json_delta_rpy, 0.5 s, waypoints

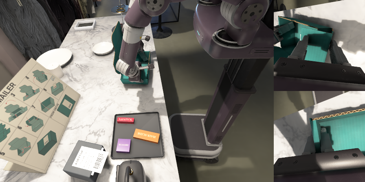R 412 -133 28, -41 -1 -91, 2 100 -2, 13. L 418 108 88, -18 -62 -76, 2 77 -63, 57. Base. Camera 326 761 663, 13 -68 -73, -99 -10 -8

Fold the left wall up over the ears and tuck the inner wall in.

{"right": {"position": {"x": -1.1, "y": 0.2, "z": -2.2}, "rotation": {"roll": -1.1, "pitch": 1.3, "yaw": 0.3}, "grip": 0.00}, "left": {"position": {"x": 0.5, "y": -13.8, "z": 2.9}, "rotation": {"roll": 6.5, "pitch": 0.3, "yaw": 0.0}}}
